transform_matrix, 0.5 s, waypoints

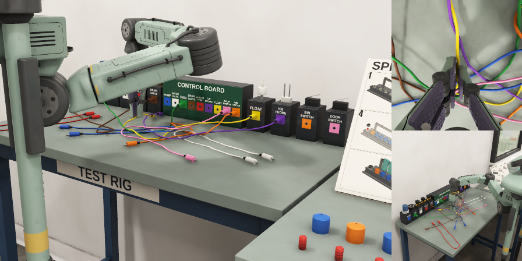R 630 159 50, 0 1 -100, 27 -96 -1, 2. Base. Camera -339 -953 394, 72 65 -26, 67 -74 1
matrix: 0.963 0.271 -0.001 0.630 0.271 -0.963 0.006 0.159 0.001 -0.006 -1.000 0.050; gripper: 0.002
base: 0.000 0.000 0.000

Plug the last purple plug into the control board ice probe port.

matrix: 0.659 0.752 -0.003 0.623 0.752 -0.659 -0.001 0.105 -0.003 -0.002 -1.000 0.049; gripper: 0.000
base: 0.001 0.000 0.000
